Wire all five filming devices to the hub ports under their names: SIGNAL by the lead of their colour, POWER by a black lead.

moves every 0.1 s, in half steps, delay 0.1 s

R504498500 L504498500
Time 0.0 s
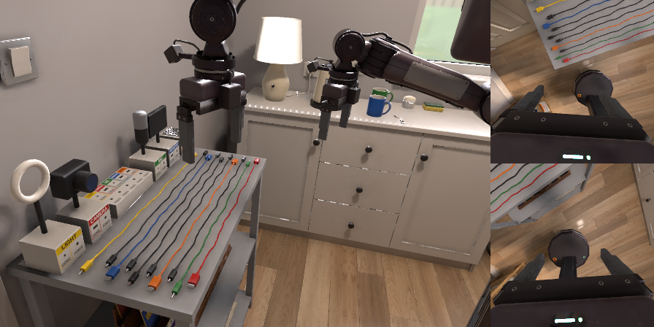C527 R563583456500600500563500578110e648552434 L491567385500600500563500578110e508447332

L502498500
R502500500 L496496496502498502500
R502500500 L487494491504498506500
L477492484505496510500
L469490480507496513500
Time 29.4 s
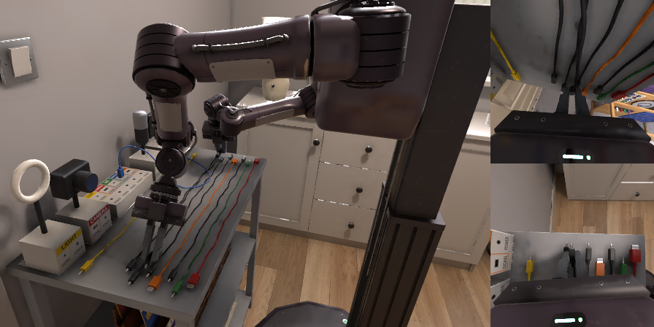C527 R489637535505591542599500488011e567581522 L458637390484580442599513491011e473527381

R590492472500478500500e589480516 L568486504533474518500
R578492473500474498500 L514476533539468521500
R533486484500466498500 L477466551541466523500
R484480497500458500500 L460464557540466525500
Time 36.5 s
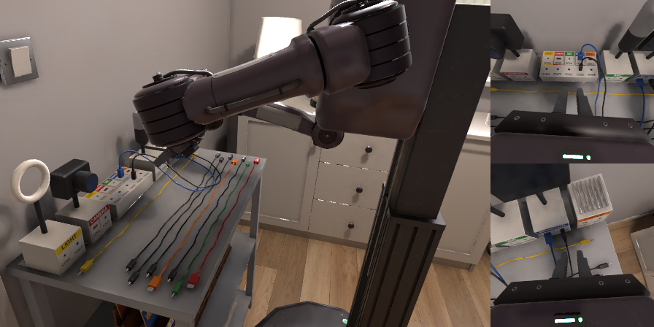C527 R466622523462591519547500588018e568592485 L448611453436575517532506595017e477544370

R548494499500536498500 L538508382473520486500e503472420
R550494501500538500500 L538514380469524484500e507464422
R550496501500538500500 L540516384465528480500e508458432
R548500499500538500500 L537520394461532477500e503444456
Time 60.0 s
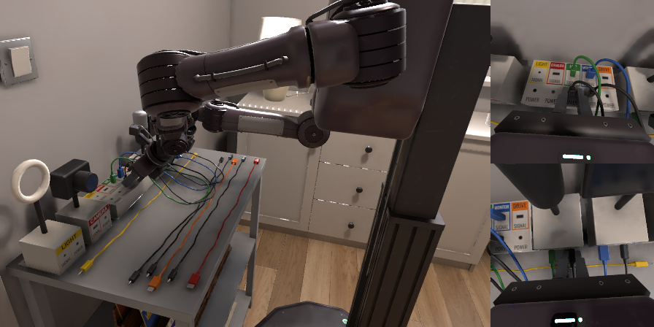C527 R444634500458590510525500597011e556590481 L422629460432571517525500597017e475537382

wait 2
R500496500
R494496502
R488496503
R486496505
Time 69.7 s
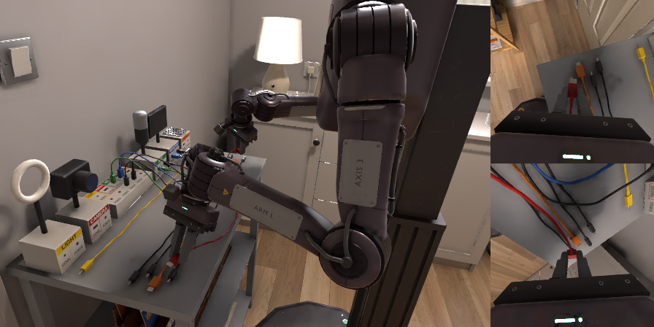C527 R501628519498593538433470568017e592582516 L471632388475591466421501561017e548588348

R440472462477534543500 L469484514502538500500e484500505
R435472454477532543500 L469486516502536500500e484502505
R428474439477532541500 L469486516500536502500e480502503
R421476425479532539500 L471486516500536502500e478500503
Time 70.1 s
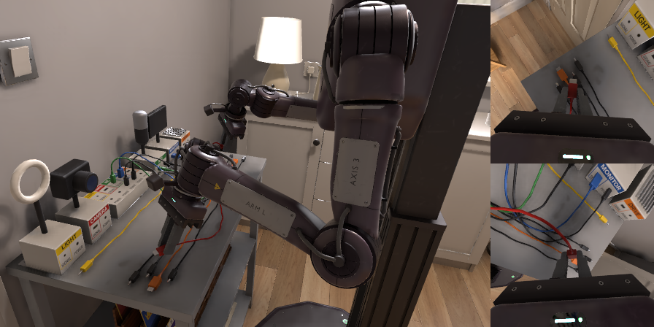C527 R488622510476594524463468587017e590587505 L464629391466591475442500581017e545588348

R417480414482528533500 L469488518500536500500e476498500
R418486408484522527500 L469492520500536500500e474496500
R418488402484520525500 L468494522500538500500e468496498
R420486401484518525500 L468494522500538500500e464492496
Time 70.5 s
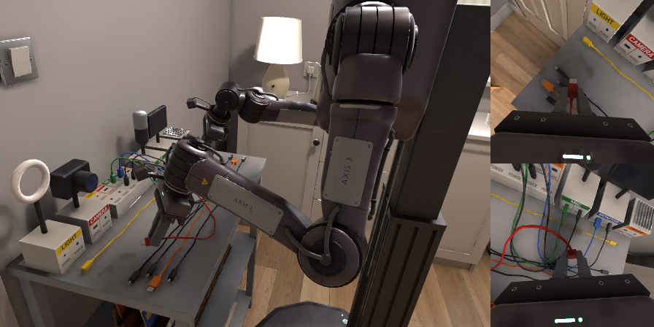C527 R469618490458589518490475596017e577589505 L456627395460591486468500595017e540588348

R420486401486518527500 L470496524500536500500
R420486403486520525500e412494472 L470498526500536500500
R420486403484520525500 L468502528502538500500
R418486402486518525500 L466504528502538500500
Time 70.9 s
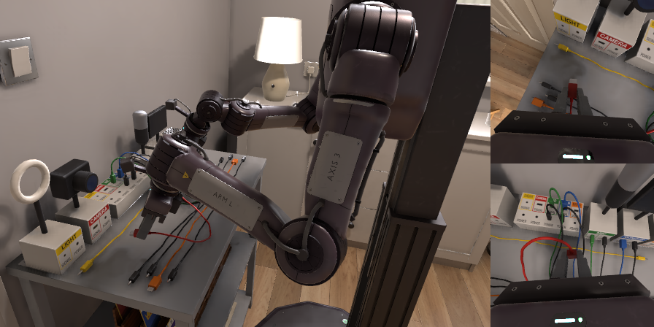C527 R451615468444581516509486599017e558588503 L449627401458591498496501600017e531585346

R414486412488518525500 L462506530500536500500
R409488426489516521500 L456510531500532500500
R400500463491510513500 L452518527500522500500
R398516499495504508500 L453524521500512502500
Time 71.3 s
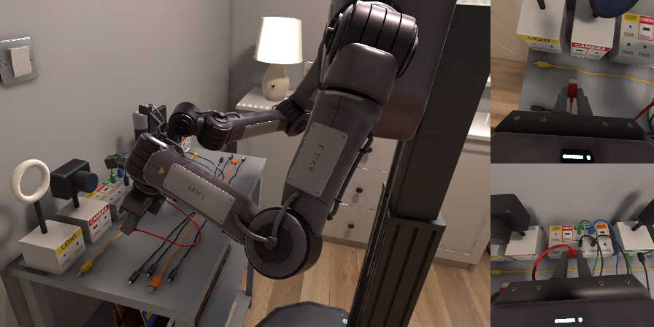C527 R430613450434573518523498597017e541584488 L439630407459591509522501598017e520580342

R425546511 L457520517
R455564513498500502500 L463512514
R467552514e477484486 L471506510502500500500
R471528512e470478500 L480502507
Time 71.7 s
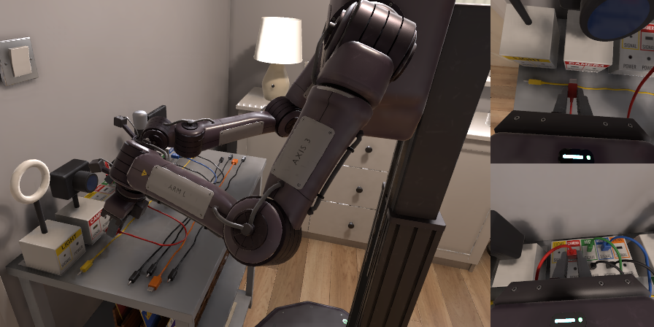C527 R414623452432571518525500597017e534580477 L429634410459591510525501597017e513578345

R483510509e478484501
R498502504 L500498502
hold
hold
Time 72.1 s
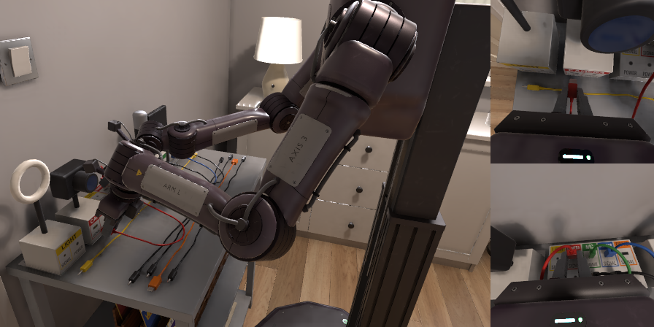C527 R410626453432571517525500597017e530578477 L427634411459591511525500597017e511577346

hold
hold
R504500504 L502498502
R504498506 L504496504
hold
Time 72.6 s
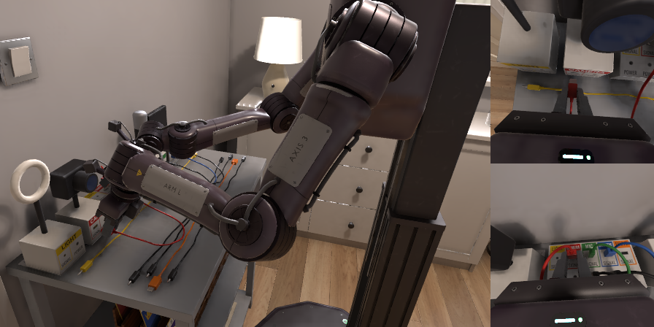C527 R411626453432571518525500597017e531578477 L427634411459591511525500597017e511578347

hold
hold
hold
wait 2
L494498504
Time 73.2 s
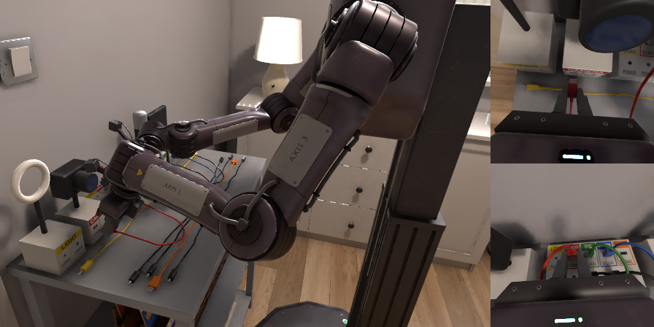C527 R411626453432571517525500597017e531578477 L427634411459591511525500597017e511578347

R502498502 L486498505
R502504502 L486498505
R502510502 L488496505
R504514500 L488496505
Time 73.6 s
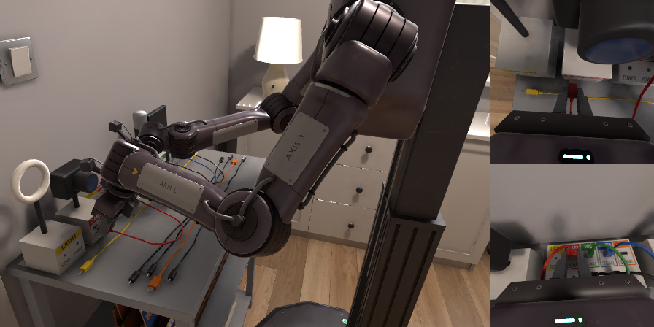C527 R410627454432571517525500597017e531578477 L424634412459591511525500597017e509577348

R504518500 L484498505
R506526500 L480498507
R506532500 L475500508
R504534500 L471500508
